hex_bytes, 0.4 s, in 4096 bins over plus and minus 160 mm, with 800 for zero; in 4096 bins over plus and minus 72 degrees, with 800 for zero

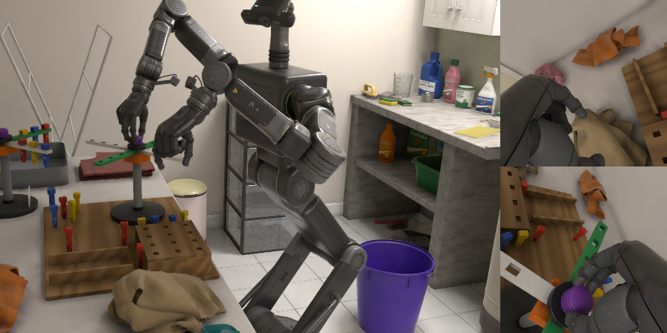R -328 475 1732, 1 100 -1, -38 0 -93, 26, tips 16 26 124, 24 68 125, 5 67 125, -10 42 56, -22 42 51. L -164 419 1318, 1 100 0, 85 -1 52, 29, tips 15 -16 124, 16 -77 126, 7 -44 74, -10 -40 66, -21 -39 60. Base. Camera 1542, 1 30 95, 100 -4 0

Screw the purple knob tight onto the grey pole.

8028098028097FFB2CE218008008008008008008008008008008008008008008008017FD801800800800B20800800800800800800800800800800800800800800800800800800
